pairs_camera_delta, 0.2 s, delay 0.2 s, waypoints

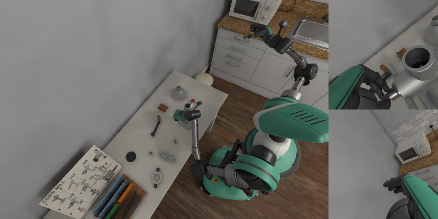R 498 -457 953, -78 -27 56, 54 -74 40, 96, tips 15 -12 123, 21 106 124, 4 106 125, -13 107 122, -28 104 102. L 118 67 1169, 9 50 86, 81 47 -36, 8, tips 15 -37 124, 23 -64 125, 6 -57 125, -10 -43 56, -22 -42 51. Base. Camera 1257, -9 -51 -86

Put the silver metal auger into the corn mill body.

R: position x=+1 y=+0 z=+0 | L: position x=+9 y=-9 z=+5 rotation rx=-0.2 ry=+0.3 rz=-0.2 grip=-8 thumb thumb_x=+1 thumb_y=-12 thumb_z=-4 index index_x=-1 index_y=+7 index_z=-2 middle middle_x=+1 middle_y=+7 middle_z=-3 ring ring_x=+0 ring_y=+1 ring_z=+0 little little_x=+1 little_y=+0 little_z=+0 | base forward=+0 left=+0 turn_left=+0.0
